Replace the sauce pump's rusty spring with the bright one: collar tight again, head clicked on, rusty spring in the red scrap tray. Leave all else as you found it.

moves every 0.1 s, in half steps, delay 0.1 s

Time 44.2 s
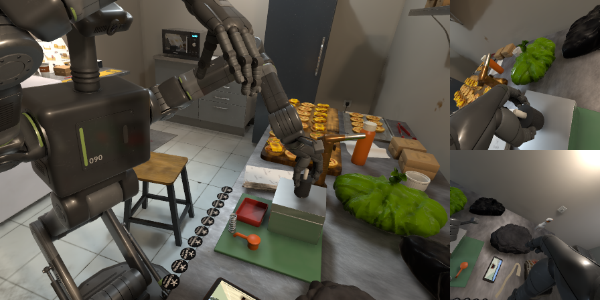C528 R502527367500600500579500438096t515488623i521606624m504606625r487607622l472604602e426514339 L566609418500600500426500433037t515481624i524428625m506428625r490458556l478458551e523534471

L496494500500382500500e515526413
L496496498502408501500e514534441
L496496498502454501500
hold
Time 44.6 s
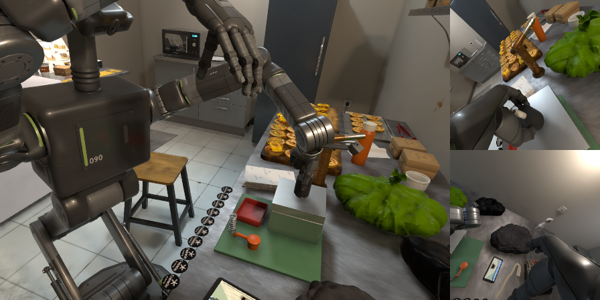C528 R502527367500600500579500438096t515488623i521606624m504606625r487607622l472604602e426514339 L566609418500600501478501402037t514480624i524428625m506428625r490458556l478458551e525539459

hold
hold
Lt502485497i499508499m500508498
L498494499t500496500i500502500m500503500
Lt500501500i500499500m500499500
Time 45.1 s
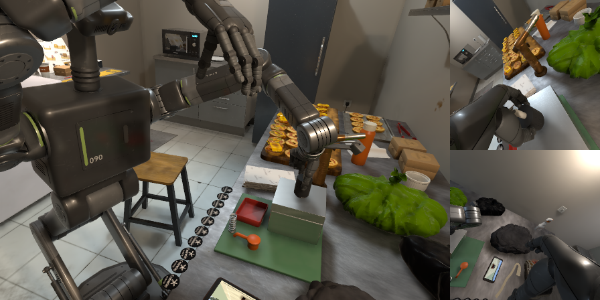C528 R502527367500600500579500438096t515488623i521606624m504606625r487607622l472604602e426514339 L566609418500600501478500402039t515481625i524427625m506427626r490458556l478458551e525539459

L498496499498508499500t500502500i500499500
L498496499498546499500t500502500i500498500m500498500
L497496501500588500500t500502500i500498500m500498500
L496496500500614500500t500505500i500494500m500493500r500501502l500501501
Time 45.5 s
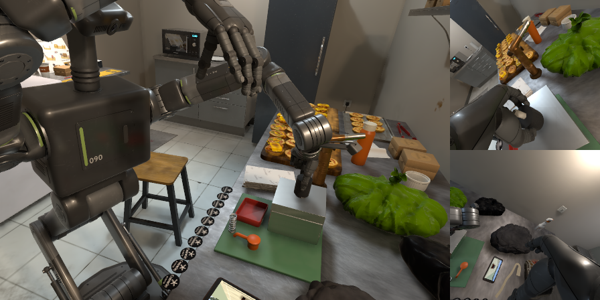C528 R502527367500600500579500438096t515488623i521606624m504606625r487607622l472604602e426514339 L566609417500600500450500413043t515483625i524425625m506425626r490458556l478458551e524537465

L496498500500620500500m500493499r500500504l500501504
L497498501498620499500i499495500m500495499r500501503l501502506e487512614
L497498501500620500500r500501506
L497498501500620500500l500500502
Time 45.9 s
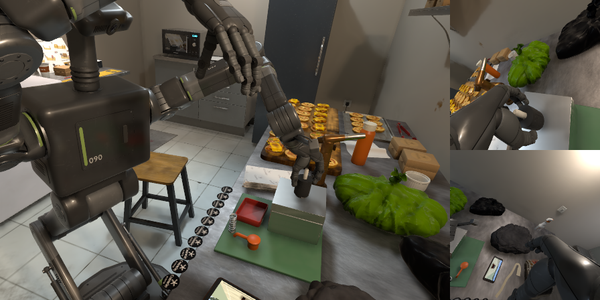C528 R502527368500600500579500438096t515488623i521606624m504606625r487607622l472604602e426514339 L565609418499600500402499478054t515488624i524419625m506418625r490459561l478461556e522538486

L498496499500618500500r500501505l500500502
L497496501498608499500m501500500r500500502
L497498501498596499500r500500502e480534563
L498498499498590499500l501500502
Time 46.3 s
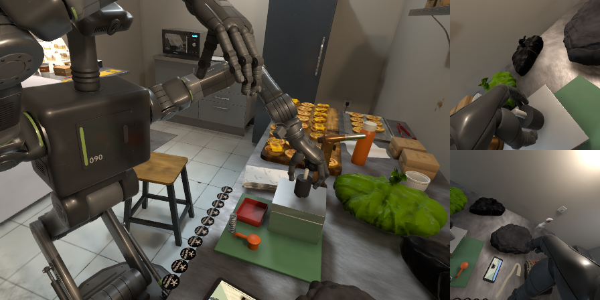C528 R502527368500600500579500438096t515488623i521606624m504606625r487607622l472604602e426514339 L565609418500600500414499551054t515488624i523419625m506418625r490460565l478461558e518546503

L500496500498584499500
L500498500500580500500
L499498502500580500500
L498496499498582499500
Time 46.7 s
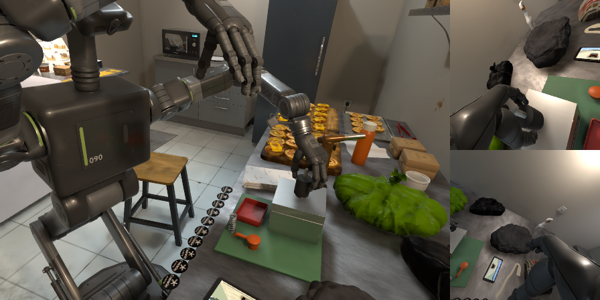C528 R502527367500600500579500438096t515488623i521606624m504606625r487607622l472604602e426514339 L566609418500600500462500592054t515488624i523419625m507418625r490460566l479461559e517551506

L498496499498584499500
L496498498500590500500
L496498498500598500500
L496498498498594499500
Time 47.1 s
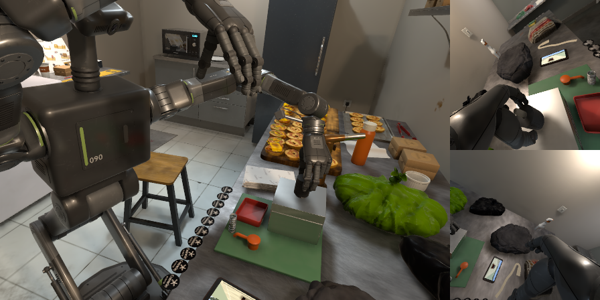C528 R502527368500600500579500438096t515488623i521606624m504606625r487607622l472604602e426514339 L566609418499600501515500599054t515488624i523419625m507418625r490460566l479461559e523554498

L496496498498560499500
hold
hold
hold
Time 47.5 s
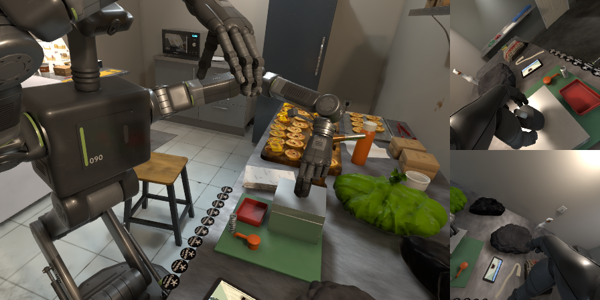C528 R502527367500600500579500438096t515488623i521606624m504606625r487607622l472604602e426514339 L565609417500600500541500591054t515488624i523419625m507418625r490460566l479461559e525554493

Lt500499500i500501500m500501500
L498500499t500495500i500505500m500505500
hold
Lt500495500i500505500m500505500
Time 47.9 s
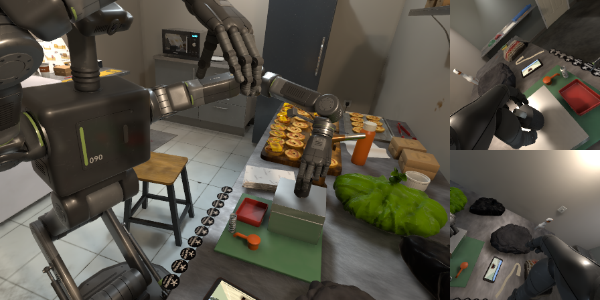C528 R502527367500600500579500438096t515488623i521606624m504606625r487607622l472604602e426514339 L566609418500600500541500591047t515485624i523423625m507422625r490460566l479461559e525554493

Lt500496500i500505500m500505500
Lt500496500i500505500m500505500
Lt500496500i500502500m500505500
L498498499500494500500i500502500m500501500
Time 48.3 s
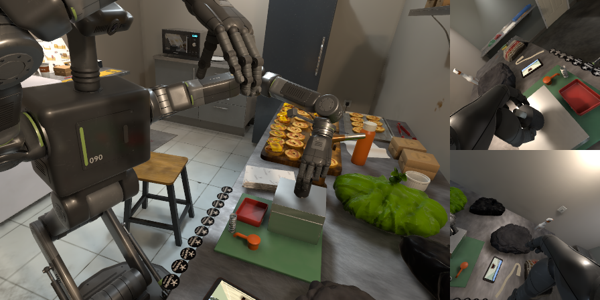C528 R502527367500600500579500438096t515488623i521606624m504606625r487607622l472604602e426514339 L565609417500600500540500591041t515482625i524426626m507426625r490460566l479461559e525554493

L497498501501458498500t501489498i500506499m499505499r500500498l500500499
L497498501501420498500t502481496i499510498m499508497r500500497l500500497
L496496500500404500500t503478495i499511498m499510497e466482561
L496496500500408500500t503478495i498513497m500512496r500500497
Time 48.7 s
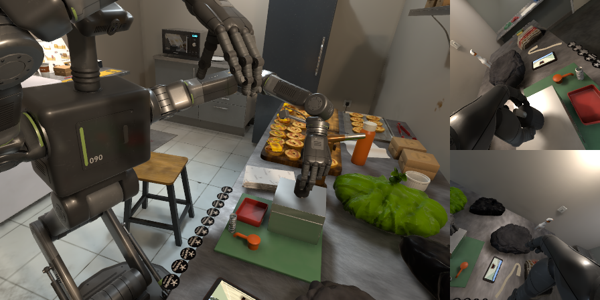C528 R502527368500600500579500438096t515488623i521606624m504606625r487607622l472604602e426514339 L566609418499600500490500600038t514479624i524426626m506427625r490460563l478460557e521552502

L496496498498414499500r500500497l501499498
L496496498498418499500l501499498
L496496498500424500500m500511497r500500497l501499498
L496496498501426498500l500500498
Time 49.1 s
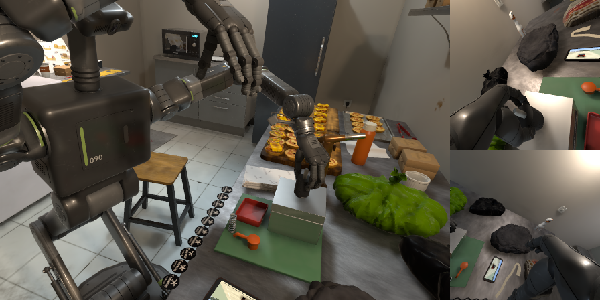C528 R502527368500600500579500438096t515488623i521606624m504606625r487607622l472604602e426514339 L565609418499600500444500583037t514480624i524427625m506427625r490460560l479459555e516545505

L496496498501424498500r500499497l500500498e494450474
L498496499501420498500e505476472
L498496499502418501500t504478495r500499498l500499498e518500468
L498496499502408501500
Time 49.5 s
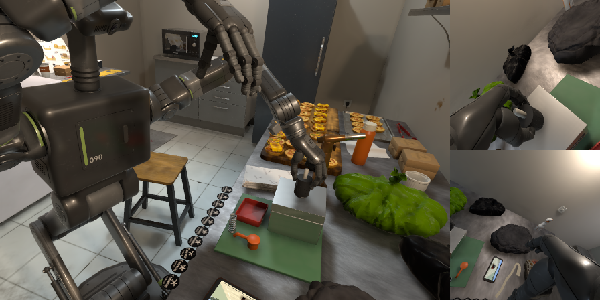C528 R502527367500600500579500438096t515488623i521606624m504606625r487607622l472604602e426514339 L565609418499600500410500543037t514479624i524427625m506427625r490459558l478459552e517540500

L498496499502392501500e520464415
L496496498503382499500r500499499
L498496499503378499500
L498494499503378499500e524496386
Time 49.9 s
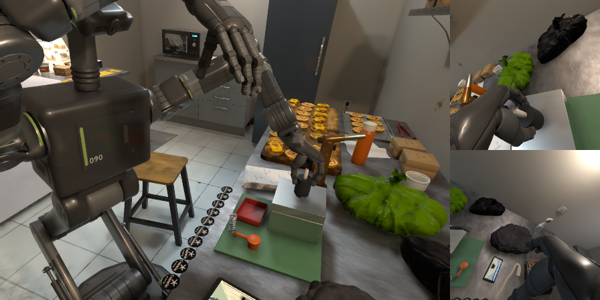C528 R502527367500600500579500438096t515488623i521606624m504606625r487607622l472604602e426514339 L565609418499600499405499468037t514480624i524427625m507428625r490458557l478459551e520533481

L498494499503378499500r499499499
L497498501502376501500
L496496498502380501500e516530409
L496494498502412501500
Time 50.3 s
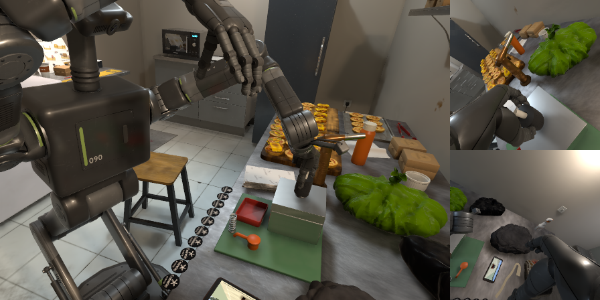C528 R502527367500600500579500438096t515488623i521606624m504606625r487607622l472604602e426514339 L566609418500600499460499408037t515480624i523427625m506428625r490457556l478458551e524536462

L496490498502456501500e509522473
L496488500
hold
hold
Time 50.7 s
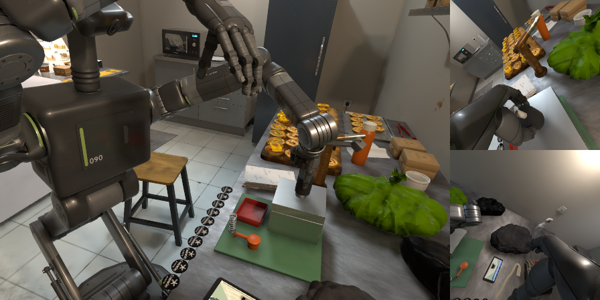C528 R502527368500600500579500438096t515488623i521606624m504606625r487607622l472604602e426514339 L565608418500600500478500402037t515480625i523427625m506428625r489457556l478458551e525538459

hold
hold
hold
L498496499500546500500
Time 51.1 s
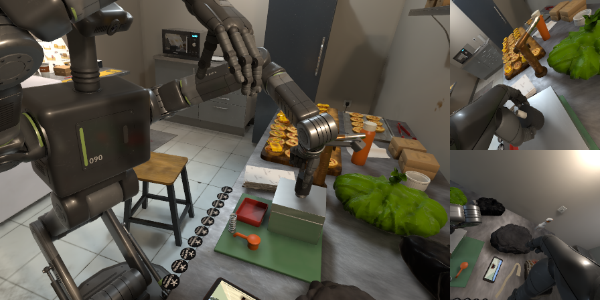C528 R502527367500600500579500438096t515488623i521606624m504606625r487607622l472604602e426514339 L565608418500600500478500402037t515480625i523427625m506428625r489457556l478458551e525538459

L498492499500584500500
L496476500500572500500
L495456502501534498500
L498428499501518498500
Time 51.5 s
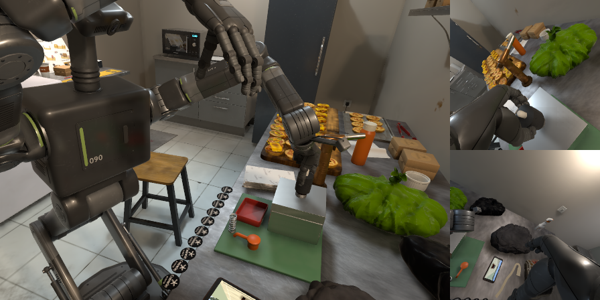C528 R502527368500600500579500438096t515488623i521606624m504606625r487607622l472604602e426514339 L565604418500600500440500420037t515480625i523427625m506428625r489457556l478458551e523534468

L499408497500522500500e482472527
L497402497500528500500e481472529
L493412495500530500500e482476527
L490436483500530500500
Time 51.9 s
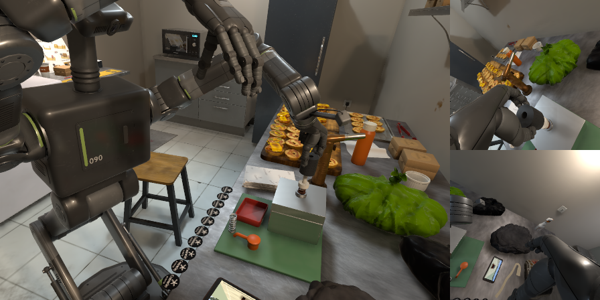C528 R502527367500600500579500438096t515488623i521606624m504606625r487607622l472604602e426514339 L565586417500600500426500432037t515480625i523427625m506428625r489457556l478458551e519528473

L484468465500530500500
L476508442500530500500
L472538427500530500500
L470564422500532500500
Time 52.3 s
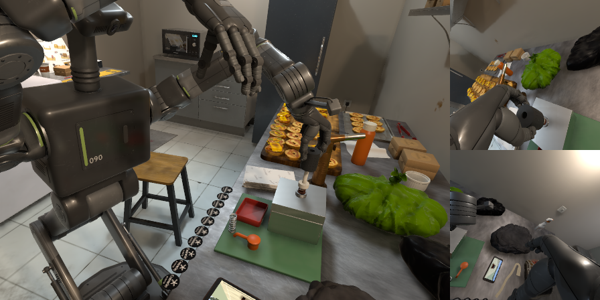C528 R502527367500600500579500438096t515488623i521606624m504606625r487607622l472604602e426514339 L561587405500600501413500452037t515480625i523427625m506428625r489457556l478458551e519527470

L472574427498532499500e526540463
L471584434498530499500e531552467
L475590440498530499500
L478592445500530500500
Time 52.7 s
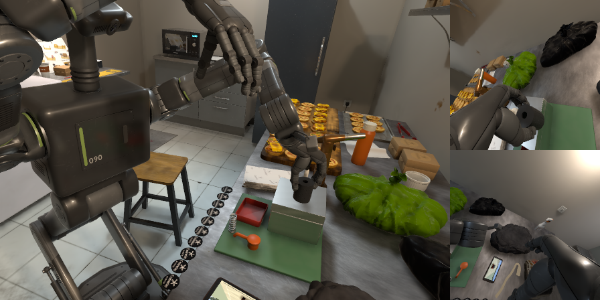C528 R502527368500600500579500438096t515488623i521606624m504606625r487607622l472604602e426514339 L557603393500600500405500469037t515480625i523427625m507428625r489457556l478458551e523535462

L478596449500530500500t501478495e520550467
L481598457498530499500e523562475
L484602465498532499500e525572487
L489588476498532499500e518558493
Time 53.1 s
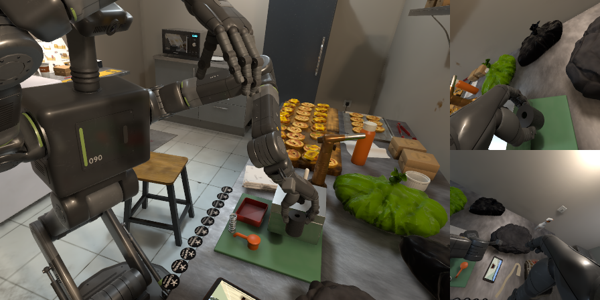C528 R502527367500600500579500438096t515488623i521606624m504606625r487607622l472604602e426514339 L554623384500600500401500490037t515480624i523427625m507428625r489457556l478458551e528546456

L490576487500530500500e512544496
L494554493498530499500e506520502
L494544498500528500500e503510503
L498526499498518499500e500502500
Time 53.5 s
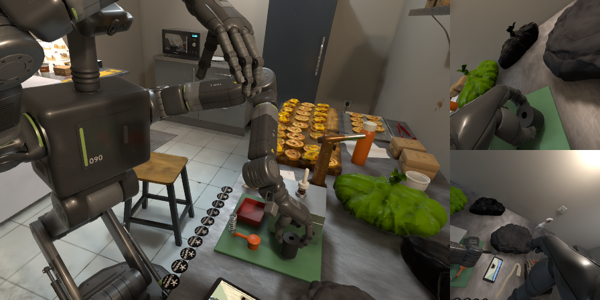C528 R502527367500600500579500438096t515488623i521606624m504606625r487607622l472604602e426514339 L552637382500600500401500513037t515480624i523427625m507428625r489457556l478458551e529552456

L497518501e500500496
L498506499
L498500499500500500500
hold
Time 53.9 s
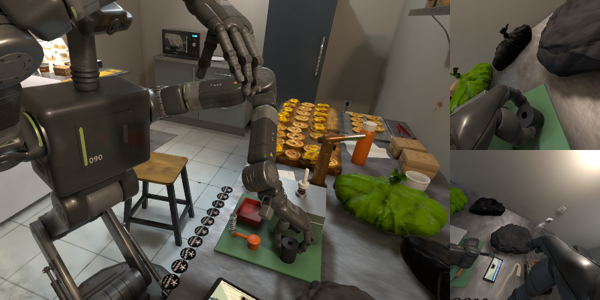C528 R502527367500600500579500438096t515488623i521606624m504606625r487607622l472604602e426514339 L552639382500600500401500514037t515480624i523427625m507428625r489457556l478458551e529552455

Lt501481495i499511498m500509497l500500499
Lt501484497i499509499m500507498
hold
Lt501488498i499507499m500505499
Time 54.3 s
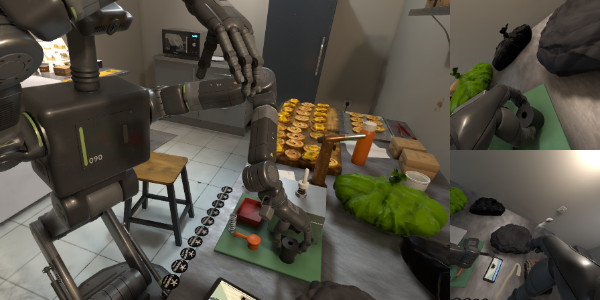C528 R502527367500600500579500438096t515488623i521606624m504606625r487607622l472604602e426514339 L553639382500600500401500514039t514481624i524427626m507427625r489457556l478458550e529552455

Lt500496499i500502499m500502499
L498496499t500501500i500499500m500499500
Lt500501500i500499500m500499500
L498494499t500501500i500498500m500498500
Lt500502500i500498500m500498500
L496490498t500505500i500495500m500494500r500501502l500500501
L496474500500502500500l501502505
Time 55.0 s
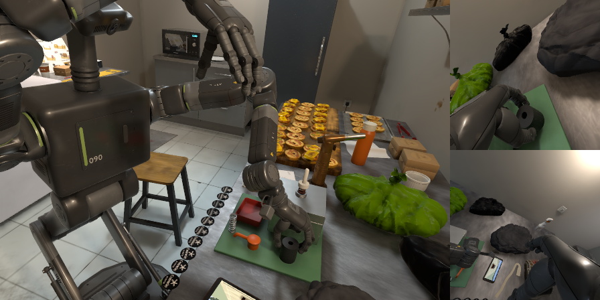C528 R502527367500600500579500438096t515488623i521606624m504606625r487607622l472604602e426514339 L553638382500600500401500514045t514484624i524423626m507424625r489458556l478458551e529552456

L497452501500506500500t501503500r500502506l501501504
L503426514500508500500t501500500r500501504l501502506
L509410530500508500500
L515402547500506500500r500500502l501501504
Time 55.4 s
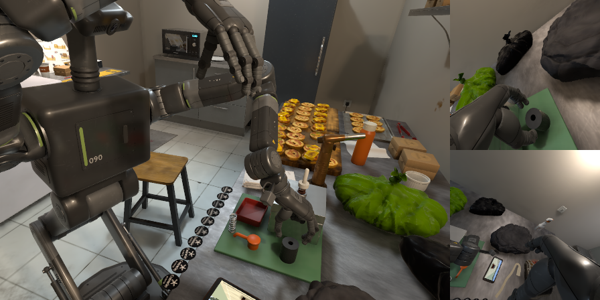C528 R502527367500600500579500438096t515488623i521606624m504606625r487607622l472604602e426514339 L554626385500600500402500519051t515486624i524420626m507420625r490459561l478461557e528545463

L518402560500506500500r500500502e484470584
L523404570500508500500e481480592
L525408575500508500500r500500502l500500501e477486597
L527416576502508501500r500500502e475494589
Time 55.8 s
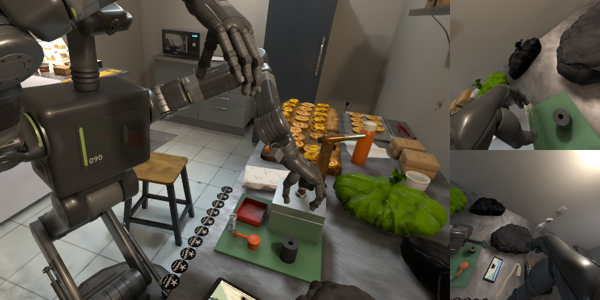C528 R502527368500600500579500438096t515488623i521606624m504606625r487607622l472604602e426514339 L558607398500600499403500524051t515486624i524420626m507420625r490459563l479461559e524540481

L528418579502506501500r500500502e474504587
L527432576501506498500r500500502
L523448570501506498500
L516476550502508501500
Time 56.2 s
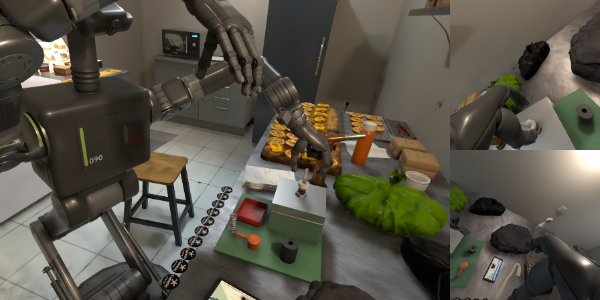C528 R502527368500600500579500438096t515488623i521606624m504606625r487607622l472604602e426514339 L564593415500600500404500529051t515486624i524420626m507420625r490459566l478461559e519542497

L509494530500508500500
L502504510
hold
L496498498
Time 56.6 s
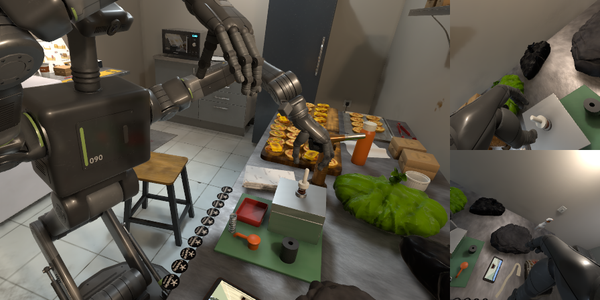C528 R502527367500600500579500438096t515488623i521606624m504606625r487607622l472604602e426514339 L566593417500600499405500532051t515486624i524420626m507420625r490459566l478461559e518544501

hold
hold
L498516499t500495500i500505500m500505500
L498538499
L498556499t500495500i500506500m500505500
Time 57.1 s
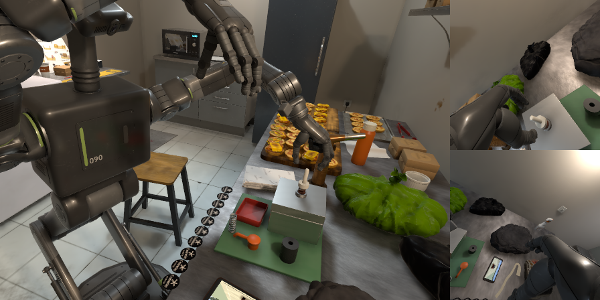C528 R502527367500600500579500438096t515488623i521606624m504606625r487607622l472604602e426514339 L566597417500600500405500532044t515483624i524424626m507423625r490459566l478461559e518545501

L498560499t500496500i500506500m500505500
L498556499t500496500i500506500m500505500
L497546501t500496500i500506500m500505500
L496530500t500496500i500506500m500505500
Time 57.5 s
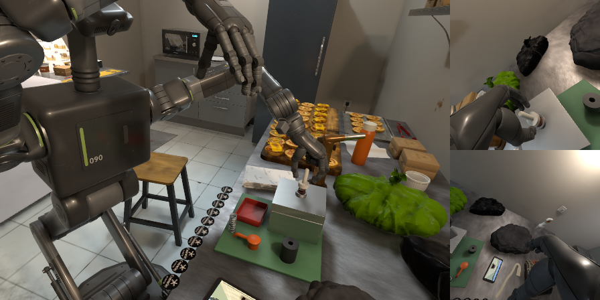C528 R502527367500600500579500438096t515488623i521606624m504606625r487607622l472604602e426514339 L566608417500600500405500532033t515479625i524431626m507429625r490459566l478461559e520547501

L496520500t500496500i500506500m500505500
Lt500495500i500507500m500505500
L498500499t500495500i500507500m500505500
Lt499500500i500501500m500506500
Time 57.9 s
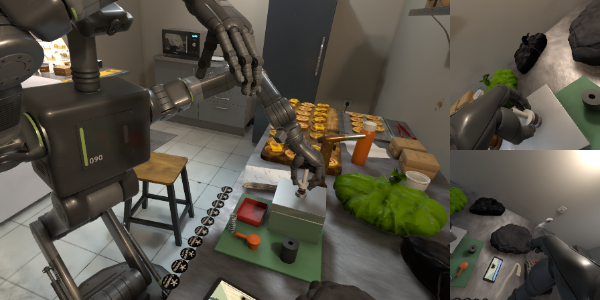C528 R502527367500600500579500438096t515488623i521606624m504606625r487607622l472604602e426514339 L566611417500600500405500532026t515476625i524436626m507434626r490459566l478461559e520548500

Lt500495499i499504499m500502499
Lt501490497i499505498m499502498r500500498l501499498
Lt501486497i499506498m499502498r500500497
Lt501488497m500504498l501499497
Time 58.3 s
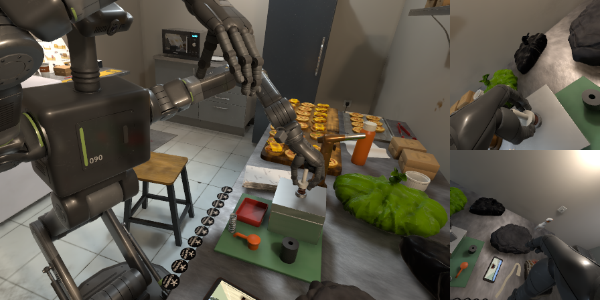C528 R502527367500600500579500438096t515488623i521606624m504606625r487607622l472604602e426514339 L566611417500600500405500531024t515476624i524437626m506435625r490459565l479461559e520548500

L496490500500498500500t501488498i499507498m500505499r500500497
L496470500500492500500i499508498r500500497l501500498e499494497
L491454496500488500500l500500498e499486493
L475450492500486500500t502488497m500506498r500500497l500500498e498480490
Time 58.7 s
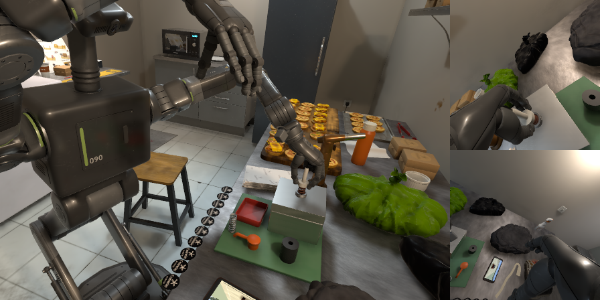C528 R502527368500600500579500438096t515488623i521606624m504606625r487607622l472604602e426514339 L565608417500600499404500528024t515475625i525437626m506435626r490459562l479460556e520547500

L449462487500486500500e498480490
L420484479501486498500t502487497i498507498r500499497l500499498e500480485
L396502474501486498500
L387520470502486501500t502487497r500499497l500499498
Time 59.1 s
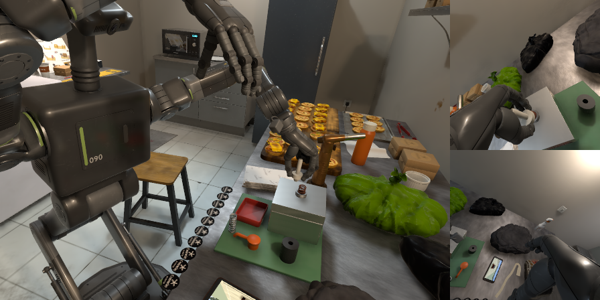C528 R502527367500600500579500438096t515488623i521606624m504606625r487607622l472604602e426514339 L551603414501600499402501517024t515475624i524437626m507435626r490459558l478459553e520542497

L387530470501486503500i499508498r500499498l500499498
L387542470501486503500
L390548473500486500500r500499499e517482414
L398556475500486500500e519492402
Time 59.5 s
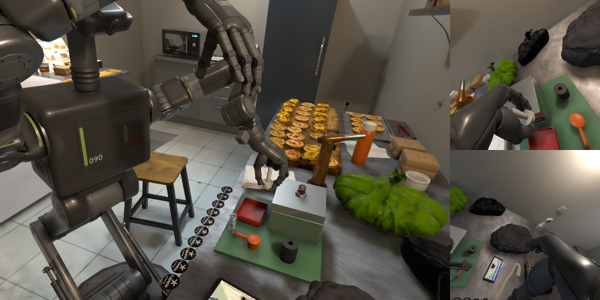C528 R502527367500600500579500438096t515488623i521606624m504606625r487607622l472604602e426514339 L532610409500600500400500509024t515475624i525437626m507435626r490458556l478458551e522537482

L410560477500486500500e519504397
L433560483499484502500e513510406
L457552489499486502500e510516428
L479536493e508518460
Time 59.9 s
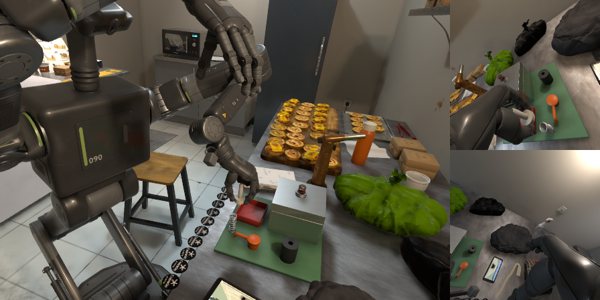C528 R502527367500600500579500438096t515488623i521606624m504606625r487607622l472604602e426514339 L516622405500600500400500499024t515475624i525437626m507435626r490458556l478458551e525538464

L490522498e505512483
L497510501e500504494
Le500500500
hold
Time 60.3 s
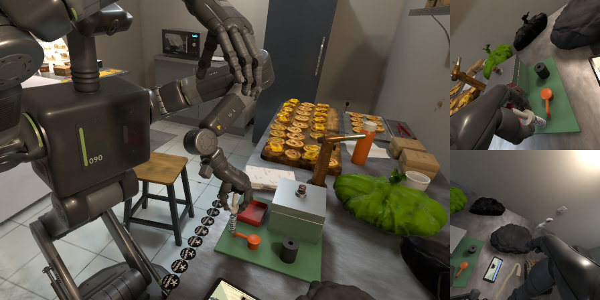C528 R502527368500600500579500438096t515488623i521606624m504606625r487607622l472604602e426514339 L515627404500600500400500497024t515475624i525437626m507435626r490458556l478458551e526540461

hold
L498502499
L500508500
L500516500
L498522499t503487497i498508497
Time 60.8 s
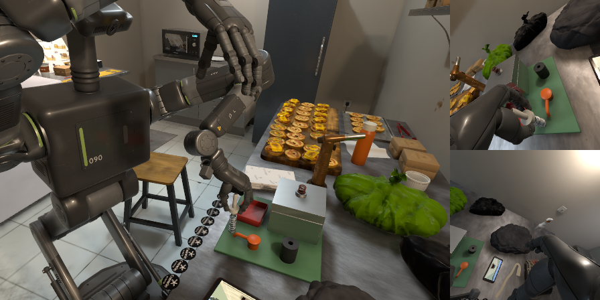C528 R502527367500600500579500438096t515488623i521606624m504606625r487607622l472604602e426514339 L515628404500600500400500497024t515475624i525437626m507435626r490458556l478458551e526541461

L496520498
L496512498
L497506501
L497500501
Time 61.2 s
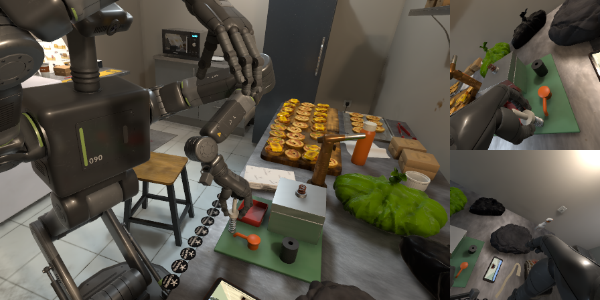C528 R502527367500600500579500438096t515488623i521606624m504606625r487607622l472604602e426514339 L515632404500600500400500497024t516475625i524437626m507436625r490458556l478458551e527543459

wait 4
Lt501490498i499506499m500504499
Lt500497500i500502500m500501500
Lt500501500i500499500m500499500
Lt500501500m500499500
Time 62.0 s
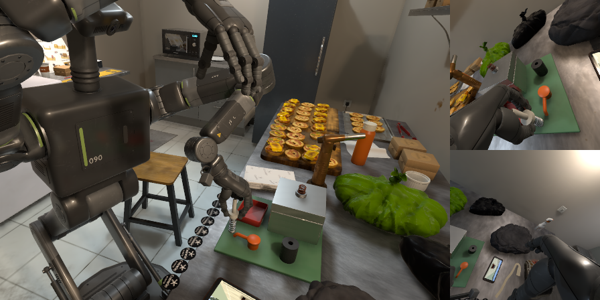C528 R502527367500600500579500438096t515488623i521606624m504606625r487607622l472604602e426514339 L515632404500600500400500497025t516476625i524437626m507435626r490458556l478458551e527543459

Lt500502500i500498500m500498500
Lt500502500i500497500m500497500
Lt500505500i500493500m500493500r500501501l500501501
Li500491500m500493500r500503503l500500503
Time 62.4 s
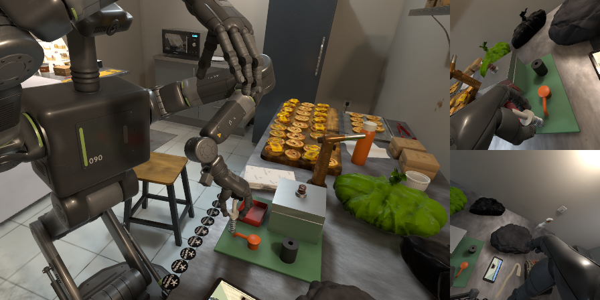C528 R502527367500600500579500438096t515488623i521606624m504606625r487607622l472604602e426514339 L515632404500600500400500497032t516479625i524433626m507432626r490458556l478458551e527543459

Lt500502500r500502506l501502505
Ll500501503
Li499499499l501502504
Lt499499499r500500502l501501504
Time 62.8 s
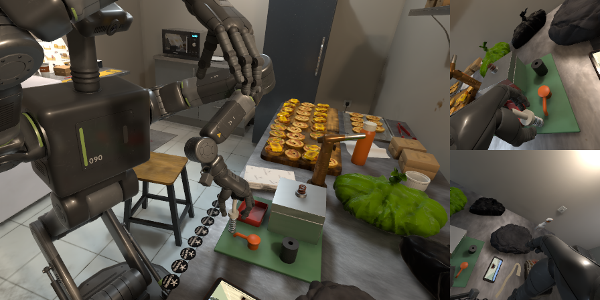C528 R502527367500600500579500438096t515488623i521606624m504606625r487607622l472604602e426514339 L515632404500600500400500497040t516481625i524426626m507427626r490460562l478461556e527543459

L498494499r500500502l501501503
L498476499500504500500t499499500r500500502
L498452499500508500500r500500502l500500501
L499422502500512500500r500500502e483462547
